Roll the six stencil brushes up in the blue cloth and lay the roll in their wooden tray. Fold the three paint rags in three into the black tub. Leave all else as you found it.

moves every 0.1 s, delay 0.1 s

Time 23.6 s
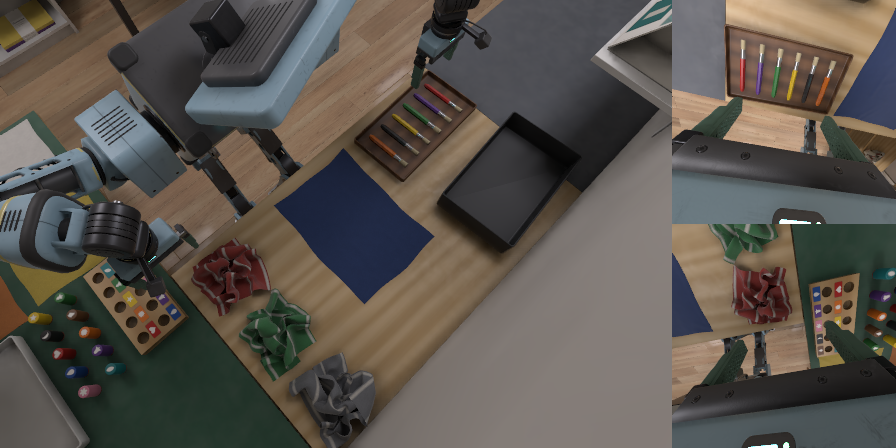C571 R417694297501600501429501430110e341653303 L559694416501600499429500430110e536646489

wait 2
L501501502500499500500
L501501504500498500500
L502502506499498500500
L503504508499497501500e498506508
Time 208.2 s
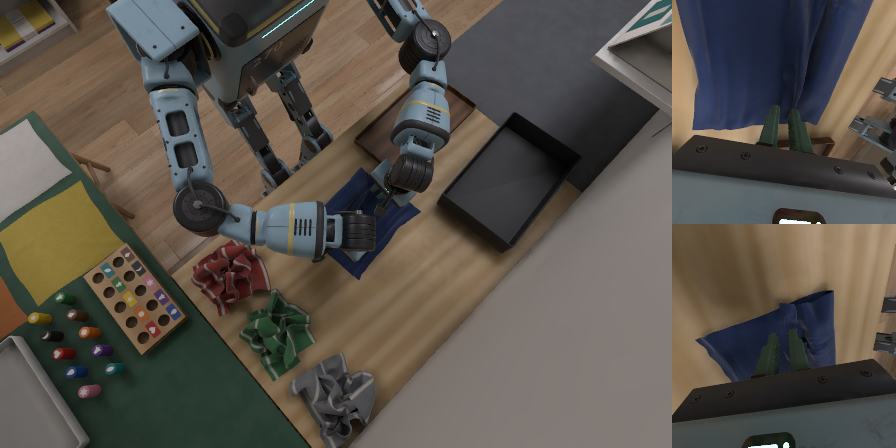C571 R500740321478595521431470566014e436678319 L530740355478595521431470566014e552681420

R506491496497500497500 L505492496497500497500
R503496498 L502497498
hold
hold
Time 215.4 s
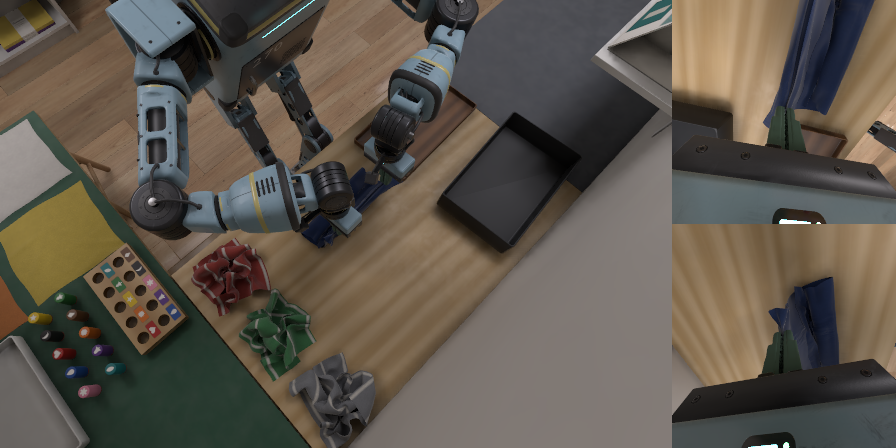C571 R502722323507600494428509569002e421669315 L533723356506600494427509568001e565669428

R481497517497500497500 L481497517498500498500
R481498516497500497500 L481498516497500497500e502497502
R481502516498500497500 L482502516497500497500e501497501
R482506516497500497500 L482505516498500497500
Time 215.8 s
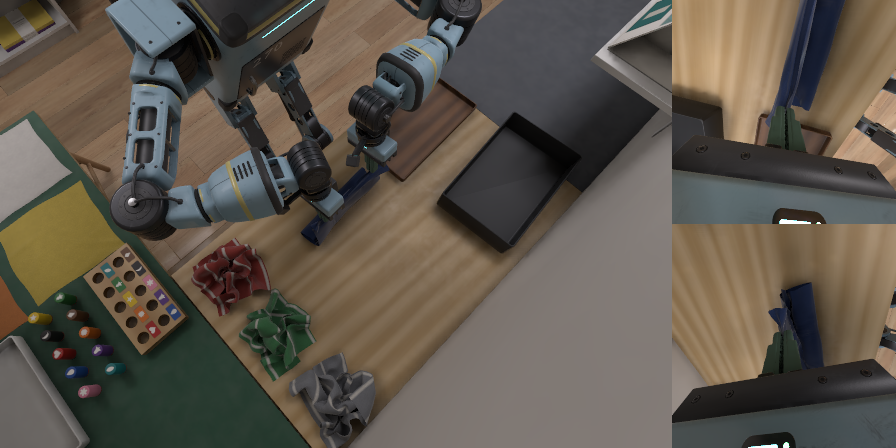C571 R492720331512599489428516568002e413668315 L524721364511599489428516568001e566668430

R482509516497500497500 L482509516498500497500
R483511516498500497500 L483512515497500497500
R485514514498500497500 L485514514498500498500
R486517513498500498500 L486516513498500498500
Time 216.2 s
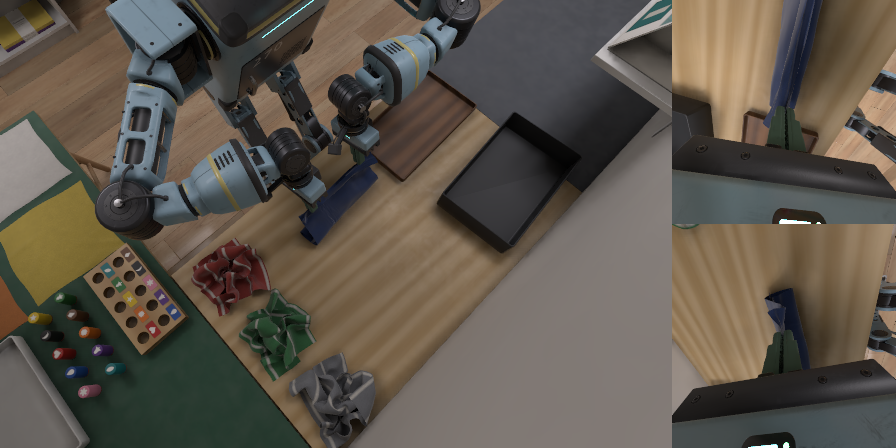C571 R484724339516597485429523567002e406670315 L516725371516597484429523567001e566670430

R488520511498500498500e491507502 L488519511498500497500
R490522509497500497500e492508502 L490521508498500497500
R492524507497500497500 L492523506498500498500
R494525505498500498500 L494525505498500498500
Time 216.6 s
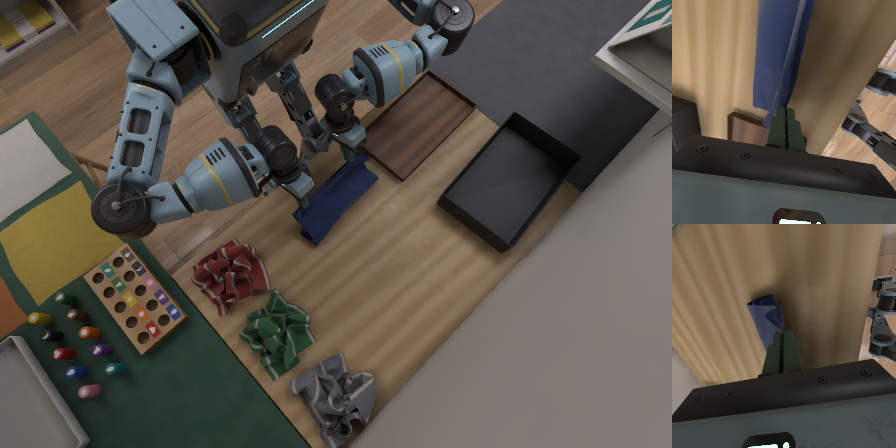C571 R479733343520596481430528566002e402674316 L511733376520596481430528566001e564674428

R498526502499500499500 L497525502
R501525499499500499500 L500524500499500499500e497509500
R503520498 L502518498
R503513497 L503512497
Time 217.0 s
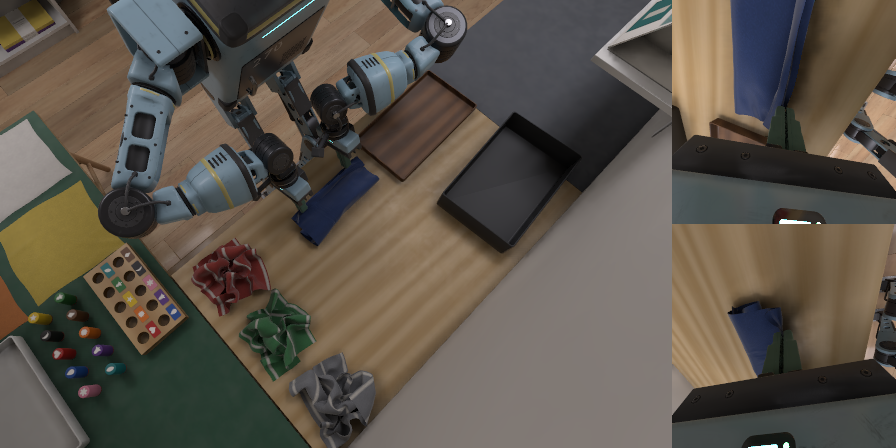C571 R478743345522595479431530566002e401680318 L509743377522595479431530565001e562680428

R502507498 L503506498
hold
L500500500
hold
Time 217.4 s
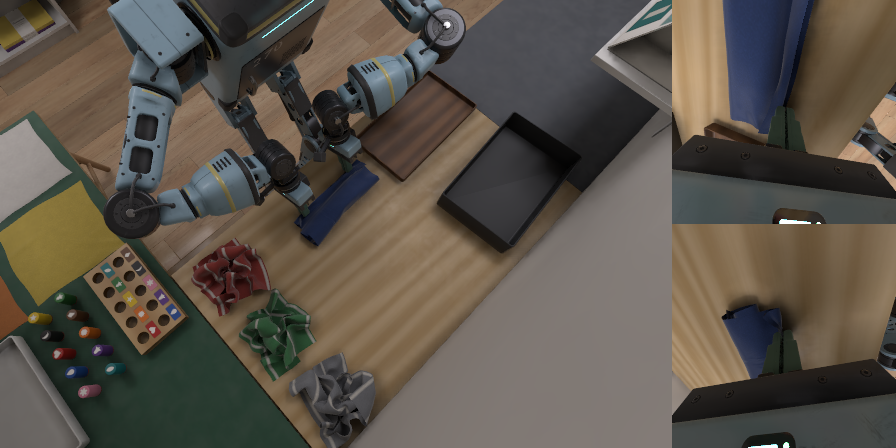C571 R479747343522595478431531565002e401681318 L511747376523595479431531565001e562681428

R500500500500500500511 L500500500500500500512
L500500500
hold
hold
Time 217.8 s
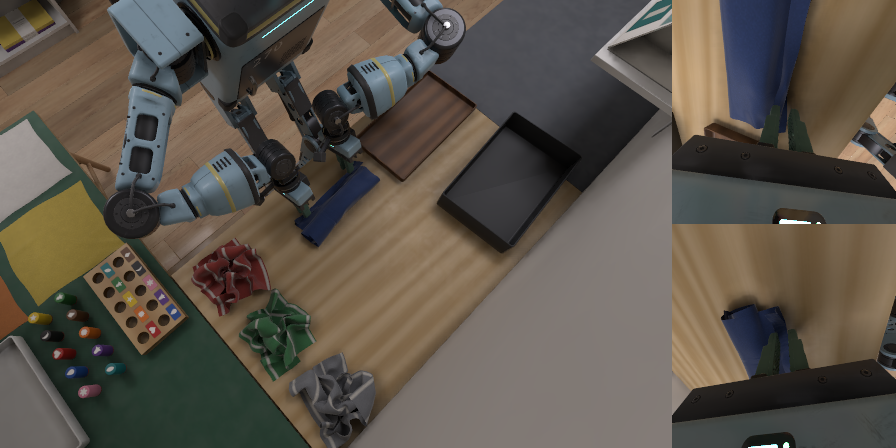C571 R479747344522595478431531565013e401681318 L511747376523595479431531565013e562681428

hold
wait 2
R497496503 L497497503500500501500
R494492506501500501500 L494494505501500502500
R493487506503500503500 L494488506503500503500
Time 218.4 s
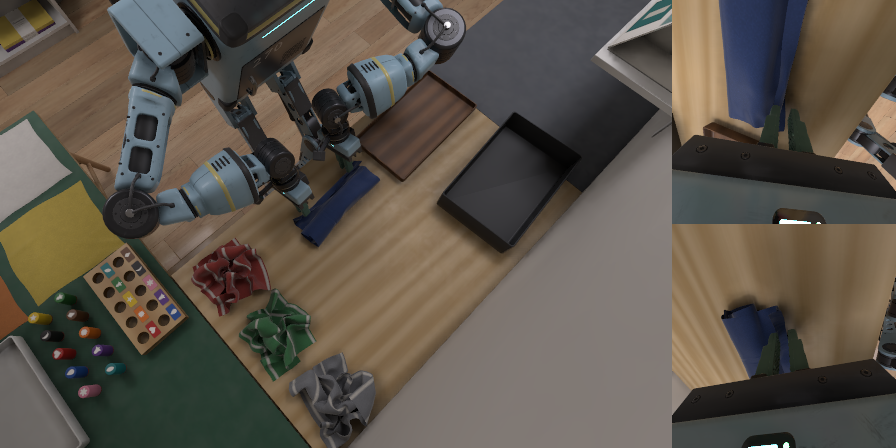C571 R478747344522595479431531565013e401681318 L510747376522595479431530565013e562681428

R493484504505500505500 L495484506504500504500
R495481501506500506500 L498481503505500506500
R497481498506500507500 L501481502507500507500
R499485496505500506500 L503485501506500505500
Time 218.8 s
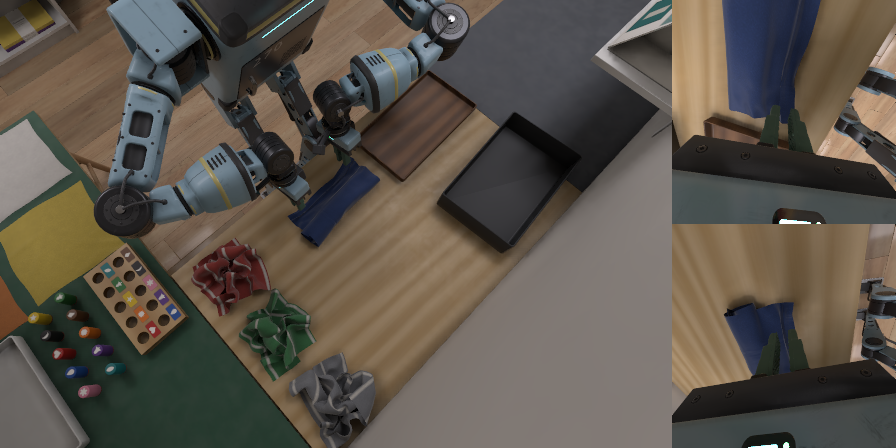C571 R475739346515598486429521567013e400677317 L508739379514598486429520567013e563679429

R500491496503500504500 L503490500503500503500
R501495497 L502495499501500502500
hold
hold
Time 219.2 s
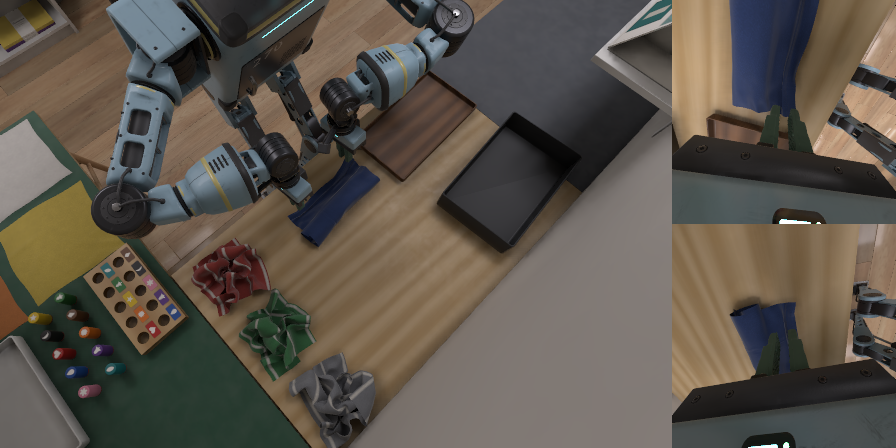C571 R475735344510599490428515568013e401675316 L509735379510599490428514568013e565677430

L500500500
R500500500501500500540 L501500499501500500540
R502500496502500501540e502495499 L504499497501500501540
R505499490502500502540 L508499494502500502540
R509498485503500503540 L514499490503500503540
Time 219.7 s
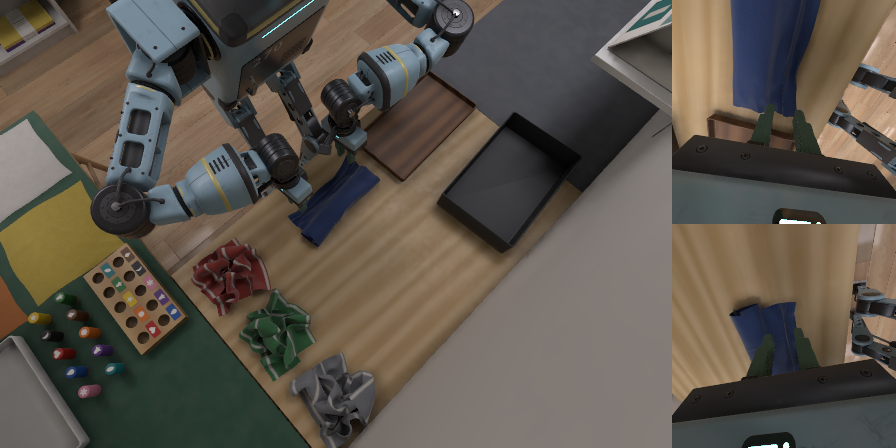C571 R476735344510599491428513568035e401674316 L509735378509599491428513568034e565677430

R511498481504500504540 L517498487504500504540
R512498480504500505536 L517498486504500504537
R511498481504500505500 L516498487504500504500e501496501
R508499485503500504500 L513499490503501503500e501496500
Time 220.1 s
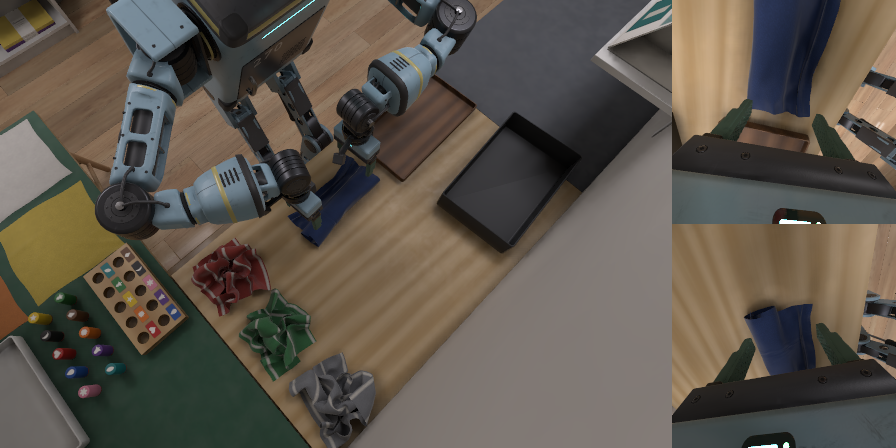C571 R480734336504600497428505569093e405673316 L516734373503600496427505568092e566677432

R506499489502500502500 L509499493502500502500
L504500497501500501500
R501499498
L500500500
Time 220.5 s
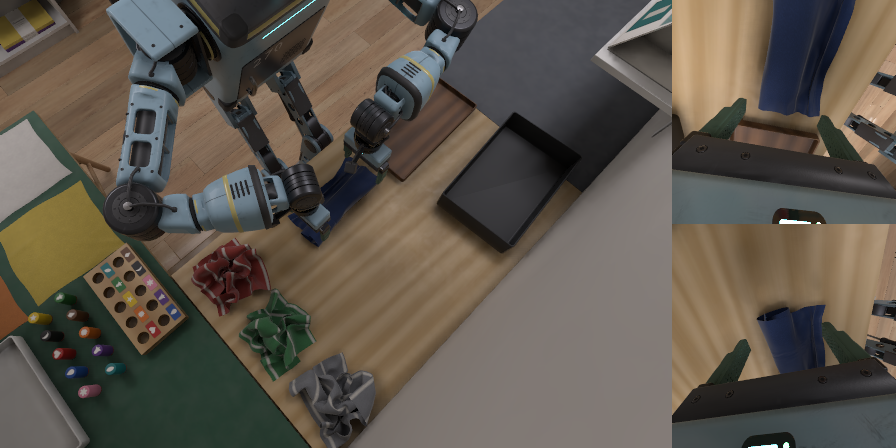C571 R483733331500600500428500569100e408672315 L520734370500600500427500569100e566676431

hold
R500501500500500500484 L500501500500500500486
R501504499 L501504500
R503508497 L502508500
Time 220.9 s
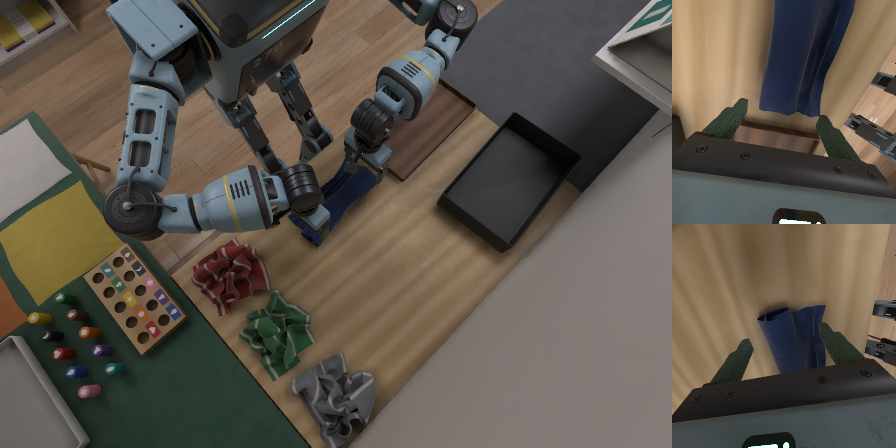C571 R483734331500600500428500569085e408672315 L520734370500600500427500569089e566676432

R504513496 L503513499
R505517496 L503517499
R503519497 L502519499
R502519499 L501519500
